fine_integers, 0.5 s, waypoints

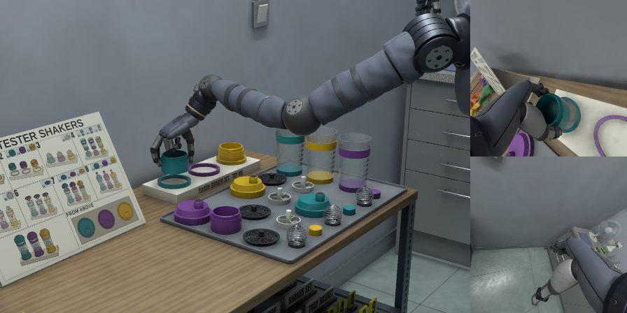R 590 -30 449, 0 0 -100, 100 0 0, 96, tips 15 -12 123, 21 106 124, 4 106 125, -13 107 122, -28 104 102. L 459 748 100, 0 -1 -100, 0 -100 1, 67, tips 15 -6 125, 24 -89 126, 6 -88 125, -10 -42 57, -22 -42 51. Base. Camera -1439 1007 738, 93 -21 -31, -22 -98 0
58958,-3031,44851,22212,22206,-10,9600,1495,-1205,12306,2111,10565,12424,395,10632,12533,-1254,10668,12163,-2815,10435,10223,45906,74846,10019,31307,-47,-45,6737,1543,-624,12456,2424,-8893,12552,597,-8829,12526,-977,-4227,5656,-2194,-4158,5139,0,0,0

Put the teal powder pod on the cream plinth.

58860,-3077,44890,22215,22214,-5,9600,1492,-1200,12307,2113,10562,12425,393,10631,12533,-1256,10666,12164,-2816,10434,10224,46396,75218,9651,31382,30,-8,5284,1647,-3550,12110,2267,-7428,12465,597,-7238,12233,-990,-4157,5678,-2131,-4075,5212,3,1,-4
